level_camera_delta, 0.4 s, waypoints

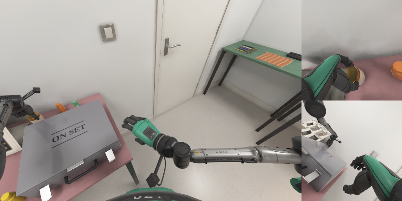R -80 434 233, -52 75 41, -60 -66 45, 64, tips 15 7 124, 21 87 125, 4 87 125, -12 88 122, -27 89 109. L -682 544 399, 0 100 1, 88 0 -48, 49, tips 15 -15 124, 24 -78 125, 6 -80 125, -10 -41 57, -21 -40 52. Base. Head -3 44. Camera 609, 0 72 69, 100 0 0

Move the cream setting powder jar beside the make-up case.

R500500500500500500501t500499500i500500500m500500500r500500500l500501500 L519406500499502500485t501482497i499509498m500510498r499499499l500499499 B500500500 E500500
